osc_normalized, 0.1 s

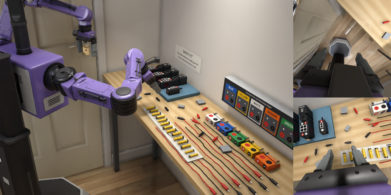R 469 -417 129, 48 -27 -83, -50 -87 -1, 58. L 440 20 227, 0 0 -100, 0 -100 0, 94. Base. Camera -684 -1182 823, 72 51 -48, 58 -81 1

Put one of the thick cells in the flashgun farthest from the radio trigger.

[0.002, -0.002, -0.011, 0.076, 0.129, -0.007, 0.40, 0.000, 0.000, 0.000, 0.000, 0.000, 0.000, -1.00, 0.000, 0.000, 0.000]
